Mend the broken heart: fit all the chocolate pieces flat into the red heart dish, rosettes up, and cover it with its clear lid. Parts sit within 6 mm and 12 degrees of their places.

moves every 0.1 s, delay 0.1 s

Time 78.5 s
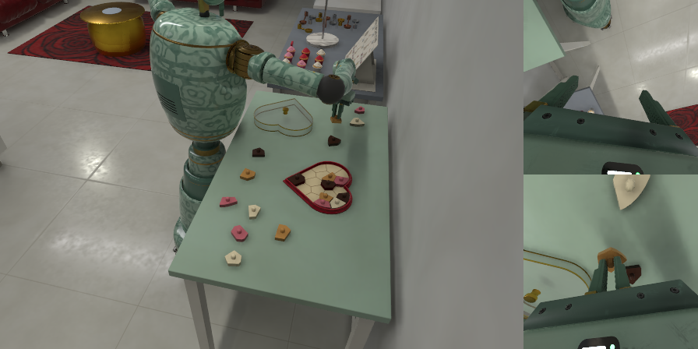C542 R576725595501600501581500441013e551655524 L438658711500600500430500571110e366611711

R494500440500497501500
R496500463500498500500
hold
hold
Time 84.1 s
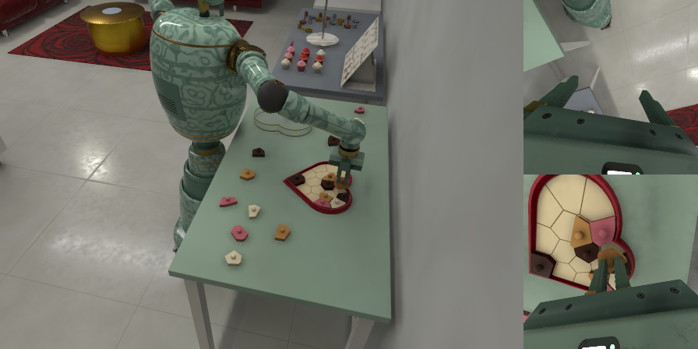C542 R569729498500600500596500472013e504641492 L438658711500600500430500571110e366611711

R500502500
R501505500
R501509501
R500512501
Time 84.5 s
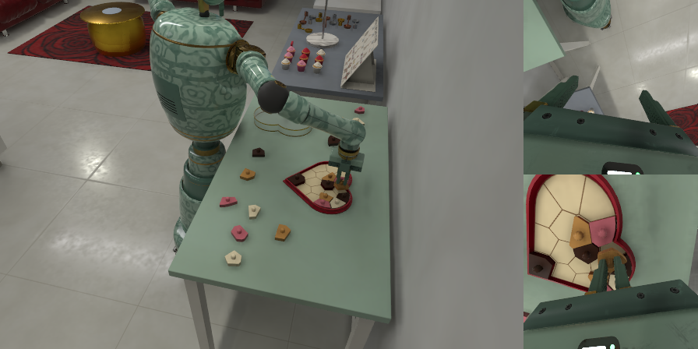C542 R569731498500600500596500472013e505642492 L438658711500600500430500571110e366611711

R500513500
R501511500
R501509500
R501505500e501505500
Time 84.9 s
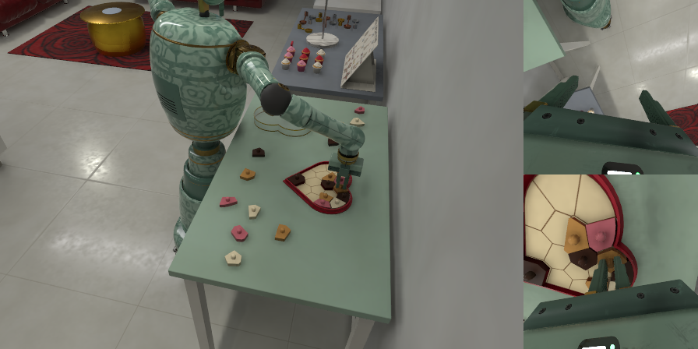C542 R569736498500600500596500471013e507644492 L438658711500600500430500571110e366611711

R500502500500501500511e498505499
Re500501500
R500500500500500500500
hold
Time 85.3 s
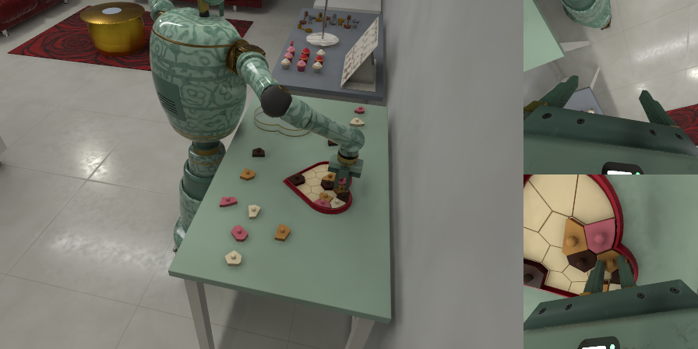C542 R569737498500600500596500471024e507645492 L438658711500600500430500571110e366611711

R500494500
R500484500
R501479504500501500500
R503483510500503500500
